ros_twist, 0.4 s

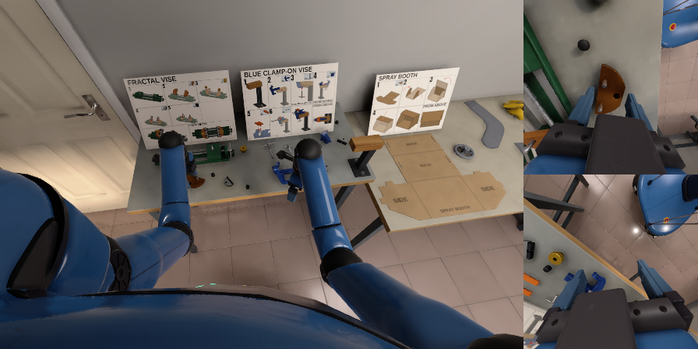R 529 -21 982, 2 1 -100, -96 27 -2, 94. L 501 410 932, 0 0 -100, -100 2 0, 58. Base. Camera 98 16 1716, 53 12 -84, 22 -97 0

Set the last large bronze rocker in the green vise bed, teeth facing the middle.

right_twist: {linear: {x: 0.000, y: 0.000, z: 0.000}, angular: {x: 0.00, y: 0.00, z: 0.00}}
right_gripper: {position: 0.094}
left_twist: {linear: {x: 0.000, y: 0.000, z: -0.038}, angular: {x: 0.00, y: 0.00, z: 0.00}}
left_gripper: {position: 0.058}
cmd_vel: {linear: {x: 0.000, y: 0.000}, angular: {z: 0.000}}
